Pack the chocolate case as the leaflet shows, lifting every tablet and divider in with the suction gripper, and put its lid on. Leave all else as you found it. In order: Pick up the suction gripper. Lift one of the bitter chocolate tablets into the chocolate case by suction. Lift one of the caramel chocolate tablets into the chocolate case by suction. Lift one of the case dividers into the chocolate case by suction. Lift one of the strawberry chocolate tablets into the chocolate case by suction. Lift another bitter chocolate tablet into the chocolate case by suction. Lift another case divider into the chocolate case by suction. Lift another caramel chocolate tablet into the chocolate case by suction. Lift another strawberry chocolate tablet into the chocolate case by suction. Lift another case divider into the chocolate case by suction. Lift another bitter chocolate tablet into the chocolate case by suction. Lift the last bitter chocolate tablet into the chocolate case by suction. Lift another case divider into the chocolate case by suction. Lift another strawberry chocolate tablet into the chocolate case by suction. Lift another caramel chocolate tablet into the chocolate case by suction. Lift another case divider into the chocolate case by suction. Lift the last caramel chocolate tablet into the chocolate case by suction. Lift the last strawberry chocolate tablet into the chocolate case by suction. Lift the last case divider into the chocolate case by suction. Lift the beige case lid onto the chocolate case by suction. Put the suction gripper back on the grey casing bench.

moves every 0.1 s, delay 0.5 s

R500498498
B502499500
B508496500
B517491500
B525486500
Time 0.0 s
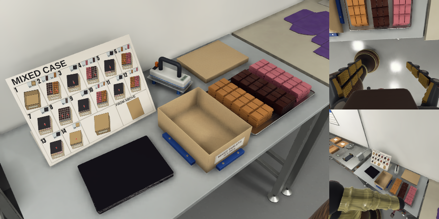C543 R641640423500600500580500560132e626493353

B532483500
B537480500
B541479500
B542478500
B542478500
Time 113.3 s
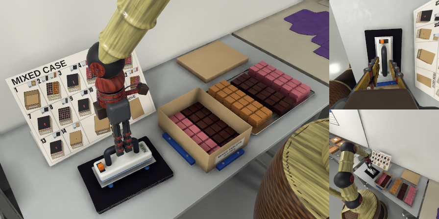C543 R470658384499600499449500586031e536509363

hold
hold
hold
hold
hold
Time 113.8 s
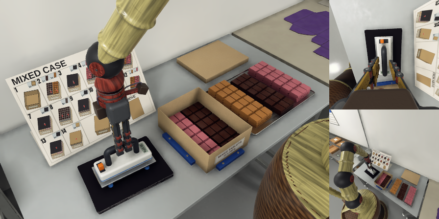C543 R470658384500600500449500586031e536509363

hold
hold
R501496500
R501488500
R502476500
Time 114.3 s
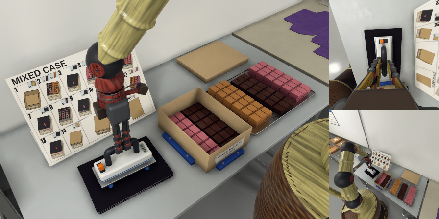C543 R469658384500600500449500586018e536509363

R505458499
R513446498500502500500
R527447498500510500500
R540457500500519500500
R546473508500527500500
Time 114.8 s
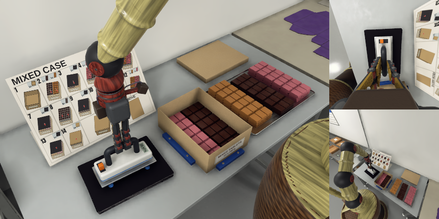C543 R469655384500600500449500586017e538507363

R545483517500531499500
R542491525500533499500
R541494529500534499500
R541494529501535500500
R542492528502534500500
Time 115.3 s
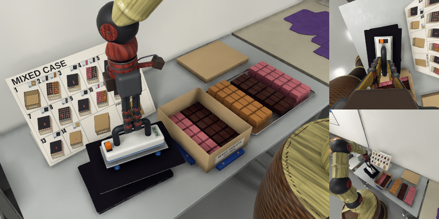C543 R483634384499600500470500595017e556492359

R542492527504534501500
R540492528504534501500
R539493529504534500500
R538493531503533499500
R539495531504526499500
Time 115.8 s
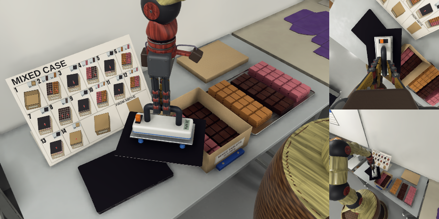C543 R504632398499600501528499596017e569488361

R539497530504518500500
R532499522504509499500
R522501514503504499500
R510501506503501499500
R504501502
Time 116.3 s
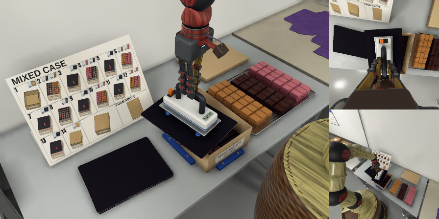C543 R521630411500600506572495569017e578485362

R501499500
hold
hold
hold
hold
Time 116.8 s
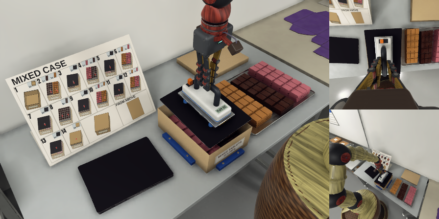C543 R532631420502599512580491559017e582485363

R502501499
R502505499500500500500
R502508498
R501506497
R501504494
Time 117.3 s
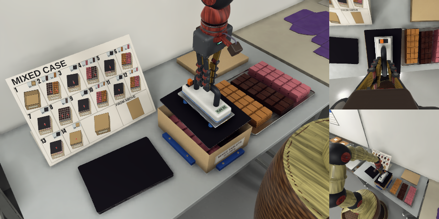C543 R532631420502599512580491559017e582485363

R501503492
R502507497497500501500
R502513504495500501500
R503523509492500501500
R503530510492500501500
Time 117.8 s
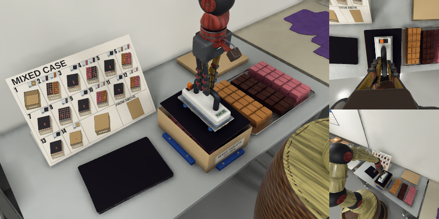C543 R532635419502599512580491559017e581486365

R503530508494500501500
R503525505497500501500
R503516501
R502508500
R502501500
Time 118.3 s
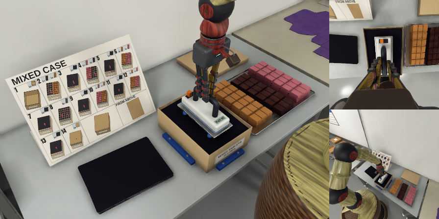C543 R532643420501600504580497560017e577489371

R502499500
hold
hold
R501497500500500500500
hold
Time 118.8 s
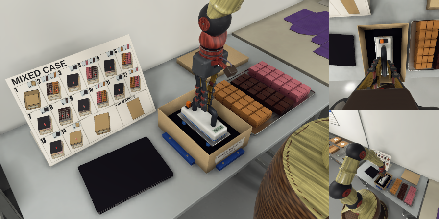C543 R533654422499600500580501560017e571496381

hold
hold
hold
R502499500500500500515
hold
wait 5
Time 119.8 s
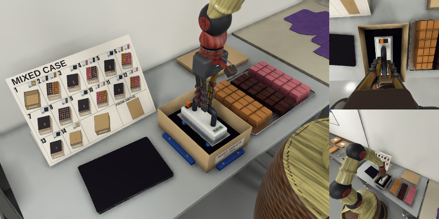C543 R533654422499600499580501560017e571496381

hold
R499499502
R491504513
R482510525501500499500
R476516533
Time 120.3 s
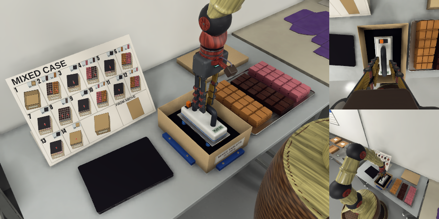C543 R533654422499600499580501560032e571497381

R476517534
R482514528
R491509520
R500503511
R506500506
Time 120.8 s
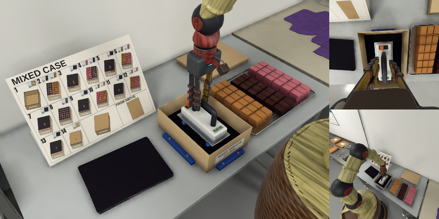C543 R526658430501600500580500560032e565502387

R508498504
R507498504
R502498500
R498497495
R499493487
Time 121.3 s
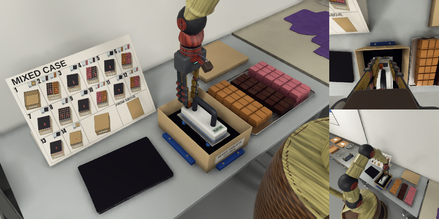C543 R521663440501600500580500560032e561508394

R505489479
R516484469
R525481464
R527481465
R523484472
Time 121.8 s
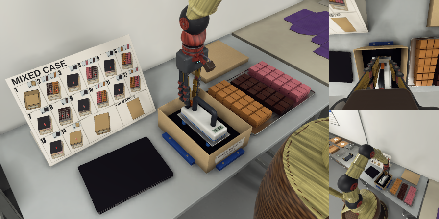C543 R522662439500600500580500560032e561507393

R513491485499500500500
hold
R500500501
hold
R502498499
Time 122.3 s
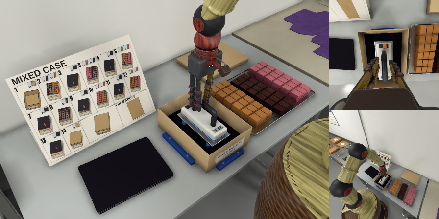C543 R532655423500600501580499560032e570497381

hold
hold
R502498498
R502498499
R502498499
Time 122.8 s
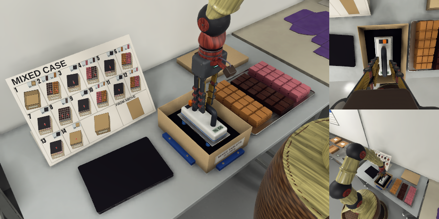C543 R532654422500600500580500560032e570497381

hold
hold
R502498500500500500477
hold
hold
hold
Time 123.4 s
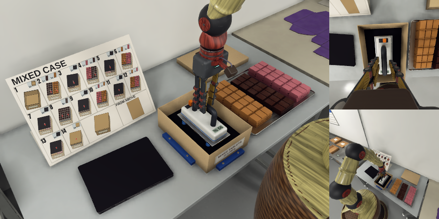C543 R533654422500600500580500560032e571496380

hold
hold
hold
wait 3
R501495499
R501486499
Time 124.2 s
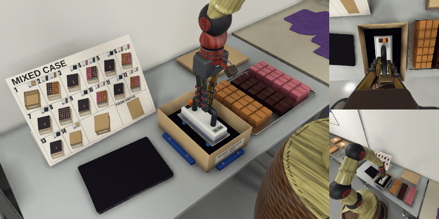C543 R533654422500600500580500560018e571496380

R502473501
R505458504
R512453511
R524459523500499500500
R533471533500498500500
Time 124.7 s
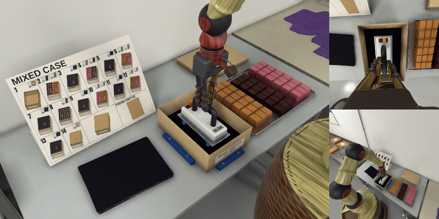C543 R533653421500600500580500560017e572495379

R538480539500498500500
R539486540
R540489539501498500500
R539497537
R537509535
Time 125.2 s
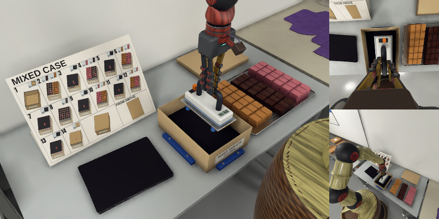C543 R537637425500600500580500560017e580488373

R530524528501499499500
R518535517
R507536506
R501528499
R500516498
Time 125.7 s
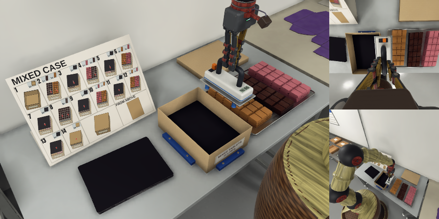C543 R558632447499600500578501563017e589488381

R501506498
R501501498
hold
hold
R500497500
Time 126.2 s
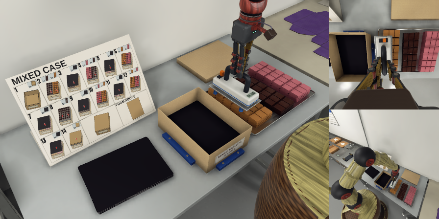C543 R564648453500600500577500564017e587496393

hold
hold
hold
R500497499
R499498499
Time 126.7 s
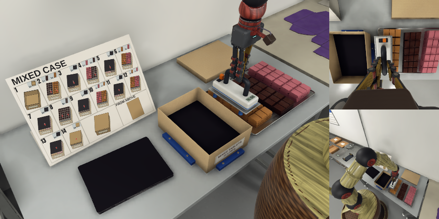C543 R564649453500600500577500564017e587497393

hold
hold
R500497499
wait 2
R506497503500501500500
R514497509500502500500
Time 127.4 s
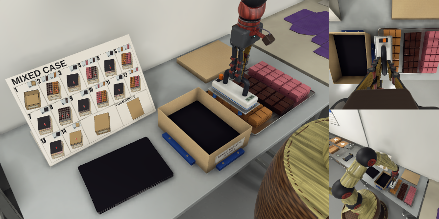C543 R564650453500600500577500564017e586497393

R520499515500503500500
R522502516
R517506511500502500500
R509508505
R502506500
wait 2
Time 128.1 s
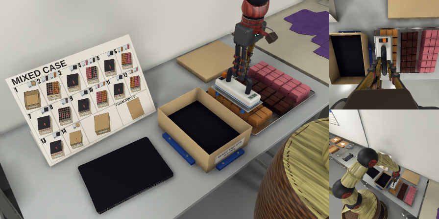C543 R568650457500600500579500562017e588498395

R500497499
hold
hold
hold
hold
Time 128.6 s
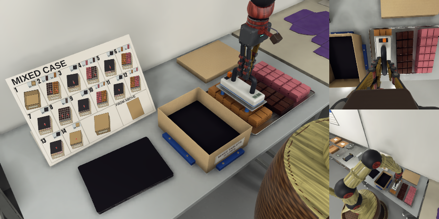C543 R572653460500600500580500560017e590500399

R500499499500500500514
hold
hold
hold
hold
hold
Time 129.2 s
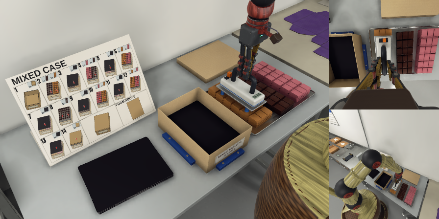C543 R572653460500600500580500561017e590500399

R501498498
hold
R495500505502500501500
R485502517504500503500
R476505527506500505500
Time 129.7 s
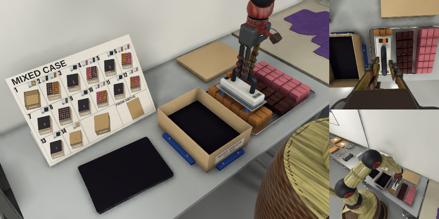C543 R572653461500600500580500561031e590500399

R473507531508500506500
R475509524507500505500
R479508513505500503500
R485508504
R492508499
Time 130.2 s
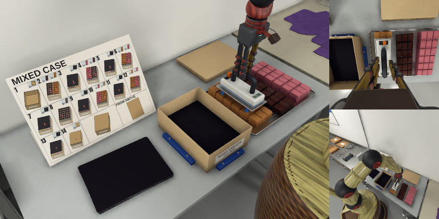C543 R570653463498600502580500561031e589501400

R496506497
R497503496
R495501495500500501500
R494501494
R495498495
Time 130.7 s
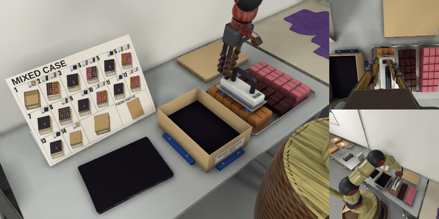C543 R558658473492599511580500561031e584506405

R498494497
R505490501
R515489505
R522490502499500499500
R525491491497500498500
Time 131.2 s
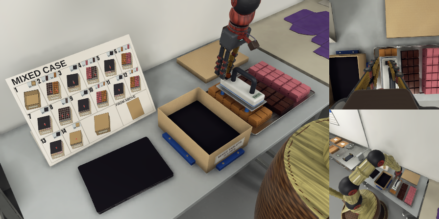C543 R556660472492599511580500560031e583507405

R525491479495500496500
R524491471493500495500
R520492473494500495500
R516494478495500496500
R510496486497500497500
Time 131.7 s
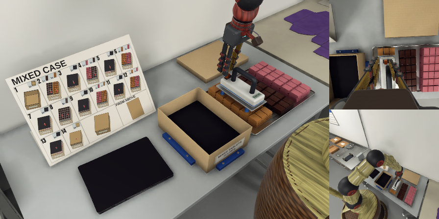C543 R561656473492599510580500560031e587504404

hold
R501498498499500499500
hold
hold
R500499498500500500478
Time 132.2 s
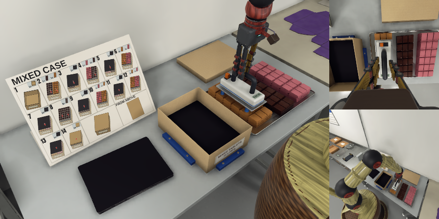C543 R571653461499600501580500560031e590500399

hold
hold
hold
hold
hold
hold
